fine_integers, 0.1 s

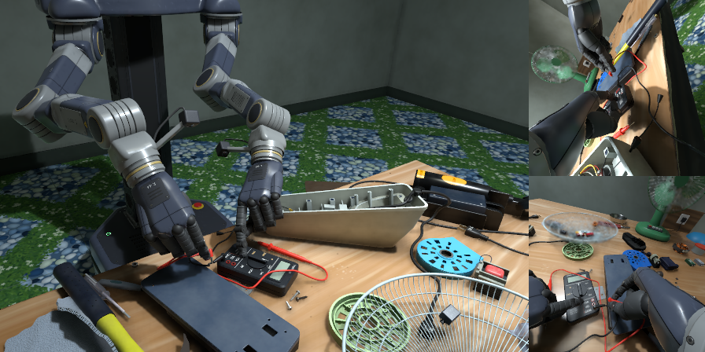R 761 -228 66, 15 39 -91, 97 -25 5, 0, tips 15 40 125, 16 57 125, 7 44 65, -10 42 58, -21 41 53. L 745 -94 24, 40 3 -91, -51 84 -20, 0, tips 32 -78 94, 29 -110 121, 5 -40 64, -10 -38 59, -22 -38 55. Camera 1228 -463 468, -71 53 -46, 58 81 4
76138,-22801,6572,-22638,-17622,-5337,0,1478,3997,12469,1602,5669,12549,653,4431,6547,-973,4210,5835,-2137,4097,5274,74516,-9448,2413,-7917,26137,-1229,0,3219,-7808,9398,2902,-10975,12139,504,-4033,6381,-973,-3783,5906,-2203,-3758,5451

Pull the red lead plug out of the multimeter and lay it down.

74624,-23637,6753,-23182,-17681,-5296,0,1570,4676,12234,1699,5052,12345,646,4424,6524,-978,4257,5772,-2071,4083,5218,73918,-9266,487,-7628,26445,-305,0,3280,-7825,9477,3157,-8471,12636,504,-3987,6445,-942,-3767,5936,-2165,-3688,5489
